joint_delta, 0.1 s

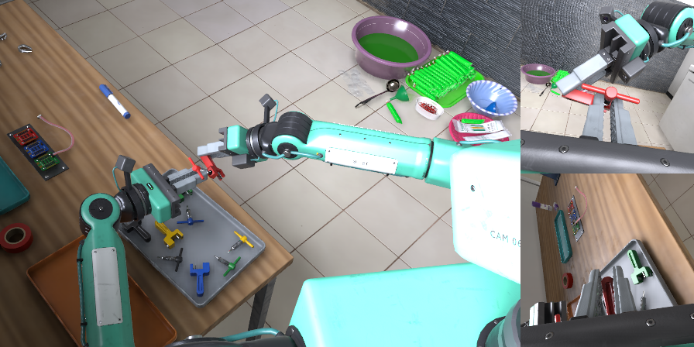R joints 65 10 -86 74 -115 28 61, 677 183 142, 35 74 -57, 24 -66 -71, 14. L joints 8 15 5 94 96 -69 -69, 605 206 161, 45 -89 -6, -89 -46 9, 9. Torso joints 725. Camera -38 265 964, 61 -18 -77, -16 -98 10

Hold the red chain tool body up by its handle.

R500500500500500500500487 L500497498496499501495491
